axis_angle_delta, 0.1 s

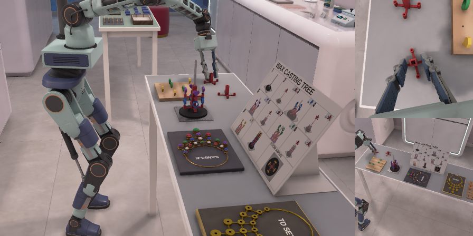R 645 27 42, 21 -42 -88, -89 -45 0, 38. Base. Camera 516 -1766 658, -1 90 -43, 100 3 3

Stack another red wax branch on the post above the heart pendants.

rotation: 0.23 -0.71 0.66 0.1; gripper: 1.1
base: 0.0 0.0 0.0
